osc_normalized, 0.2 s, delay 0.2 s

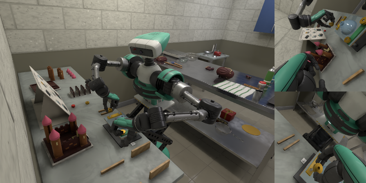R 400 66 130, 4 -1 -100, -97 -23 -3, 22, tips 15 27 124, 24 63 125, 6 64 126, -10 42 56, -22 41 51. L 519 366 187, 39 -13 -91, -4 99 -16, 16, tips 17 -26 107, 17 -69 108, 6 -44 74, -10 -40 66, -21 -39 60. Base. Camera 770 787 658, -55 -70 -45, -80 59 7

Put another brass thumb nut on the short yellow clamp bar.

[-0.003, 0.001, -0.065, 0.013, 0.013, 0.001, 0.85, 0.000, 0.000, 0.000, 0.000, 0.000, 0.000, 0.000, 0.000, 0.000, 0.000, 0.000, 0.000, 0.000, 0.000, 0.000, 0.000, 0.000, 0.000, 0.000, 0.000, 0.000, 0.68, 0.000, 0.000, 0.000, 0.000, 0.000, 0.000, 0.000, 0.000, 0.000, 0.000, 0.000, 0.000, 0.000, 0.000, 0.000, 0.000, 0.000, 0.000]
